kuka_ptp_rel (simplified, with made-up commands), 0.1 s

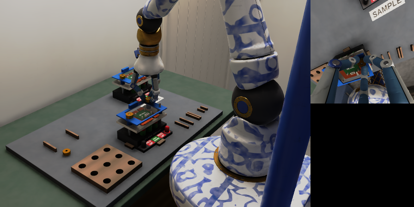R joints 13 18 0 119 0 43 135, 437 -86 123, 0 0 -100, -84 -54 0, 15, tips 0 -16 145, 13 4 145, -11 13 145. Torso joints 516. Base. Camera -161 666 630, 53 -70 -48, -79 -61 2

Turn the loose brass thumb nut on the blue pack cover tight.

PTP_REL {A1 0.21, A2 0.09, A3 0.09, A4 -0.05, A5 -0.06, A6 -0.12, A7 -0.70}
GRIP(0.4)
